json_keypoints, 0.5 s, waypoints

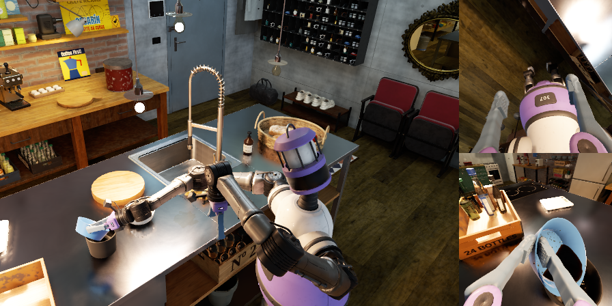R 804 -261 183, 91 -15 -38, -27 -93 -27, 2. L 378 -2 341, 0 0 -100, 0 -100 0, 100. Camera 650 917 1190, -27 -82 -51, -96 28 5
{"right": {"points": [694.9, -242.1, 229.1, 807.2, -250.5, 186.2, 801.4, -270.7, 180.4]}, "left": {"points": [378.0, -2.3, 461.0, 378.1, -62.5, 341.1, 377.7, 57.5, 340.9]}}

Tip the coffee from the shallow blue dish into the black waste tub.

{"right": {"points": [679.4, -254.0, 224.2, 796.0, -259.7, 194.9, 791.5, -277.6, 187.1]}, "left": {"points": [377.1, -2.2, 461.4, 377.3, -62.4, 341.5, 377.0, 57.6, 341.3]}}
